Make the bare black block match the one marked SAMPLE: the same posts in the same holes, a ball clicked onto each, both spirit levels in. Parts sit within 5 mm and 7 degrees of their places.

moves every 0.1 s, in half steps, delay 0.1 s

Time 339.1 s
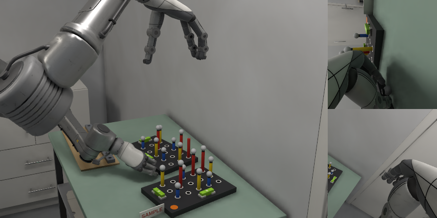C521 R504558483500600500592500539104t509490633i525612635m507613635r489613631e445557414 L488695599559564548437500578016t515472634i516426636m507453580r489456571e381638652

hold
hold
Lt501496500i500504500
Lt501495500i500506500
Lt501495500i500506500
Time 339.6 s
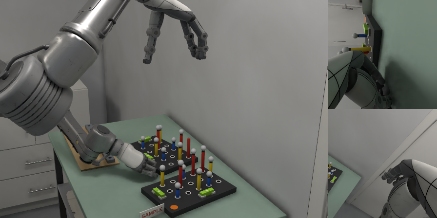C521 R504558483500600500592500539104t509490633i525612635m507613635r489613631e445557414 L488696599560564548437500578016t515471634i516427636m507453580r489456571e380639651

Lt501496500i501507500
Lt501496500i501507499
Li501508499
Lt501496500i501507499
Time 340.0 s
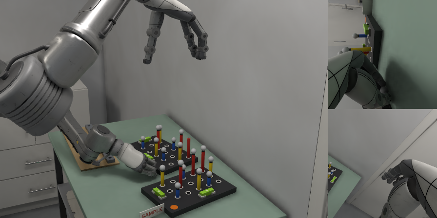C521 R504558483500600500592500539104t509490633i525612635m507613635r489613631e445557414 L488696599560564548437500578007t516466634i516432636m507453580r489456571e380639651

Lt500498499i501504499
Lt501492498i502509497m500500498r500500498
Lt501487496i502514495m500500496r500500497
L496492502t501487496i502514495r500500497
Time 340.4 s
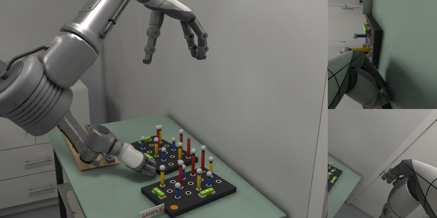C521 R504558483500600500592500539104t509490633i525612635m507613635r489613631e445557414 L488696599560564548437500578005t516465634i517436636m507453580r489456571e380639651

L498478503t501487496i502513495m500500497r500500497e511480509
L497466501492498505500t501489497i502510497m500500497r500500497
L494462499480494514500t500491497i501509497m500500497r500500497
L487466499471492520500t500492498i501507498m500500497r500499497
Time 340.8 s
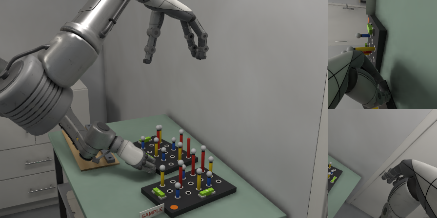C521 R504558484500600500592500539104t509490633i525612635m507613635r489613631e445557414 L488692599559566547437501577001t516462634i517439635m507452575r489456567e382636653

L483468497469492521500t499499500m500500497r500499497
L480472497469490521500t500497499i501503499m500500497r500499497
L483478497473492517500t499503502i499497502m500501508r500501508
L489488498t500500502i500498502
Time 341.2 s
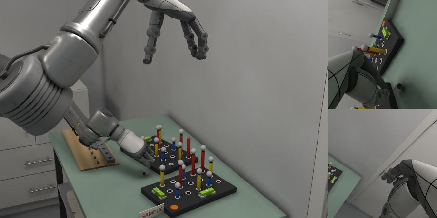C521 R504558483500600500592500539104t509490633i525612635m507613635r489613631e444557413 L484687598545583534431508572000t517458633i518444633m507452571r489455563e383629659

Li500500502
Lt500496500i500503500
hold
L497498501496502507500t500500499i500500499
